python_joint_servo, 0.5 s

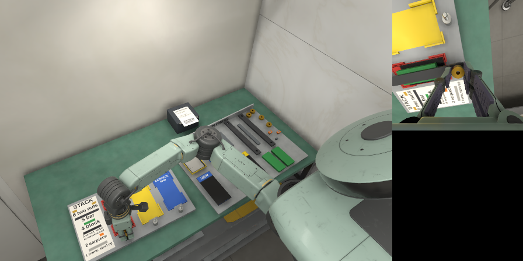R joints -6 94 -80 99 -85 99 -150, 516 427 69, 0 0 -100, -97 25 1, 26. Torso joints 588. Base. Camera 62 479 1021, 56 -39 -73, -53 -84 4
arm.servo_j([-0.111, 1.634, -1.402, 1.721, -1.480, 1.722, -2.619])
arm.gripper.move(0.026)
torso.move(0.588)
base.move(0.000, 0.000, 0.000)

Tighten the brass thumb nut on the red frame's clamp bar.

arm.servo_j([-0.109, 1.647, -1.415, 1.723, -1.471, 1.707, -2.109])
arm.gripper.move(0.024)
